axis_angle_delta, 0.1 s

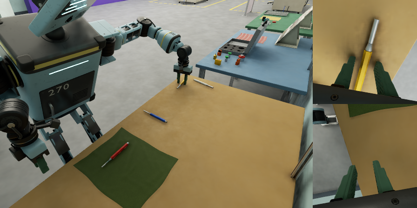R 378 -270 918, 1 0 -100, 100 10 1, 31. L 304 639 815, 0 0 -100, -98 -22 0, 36. Base. Camera 915 -318 1438, -54 61 -58, 76 66 -1

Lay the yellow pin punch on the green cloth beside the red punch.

right position: 0.0 0.0 0.0
left position: 0.0 0.0 0.0; gripper: 0.0
base: 0.0 0.0 0.0
